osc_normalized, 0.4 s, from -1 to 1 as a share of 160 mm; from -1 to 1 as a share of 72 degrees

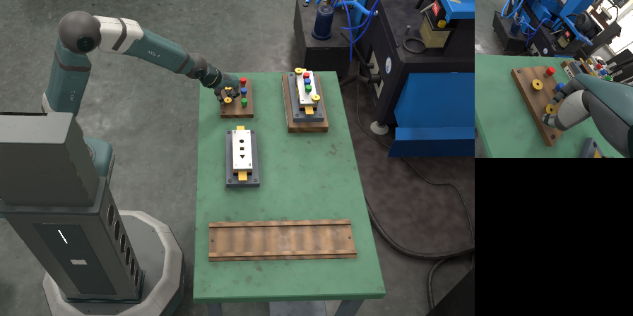R 322 -462 34, 0 0 -100, 47 -88 0, 10, tips 15 29 124, 16 64 125, 6 43 69. Base. Camera -780 -506 1171, 60 1 -80, 2 -100 1

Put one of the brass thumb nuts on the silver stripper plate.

[-0.004, 0.000, 0.117, 0.001, -0.001, -0.002, 1.00, 0.000, 0.000, 0.000, 0.000, 0.000, 0.000, 0.001, 0.001, -0.020, 0.000, 0.000, 0.000]
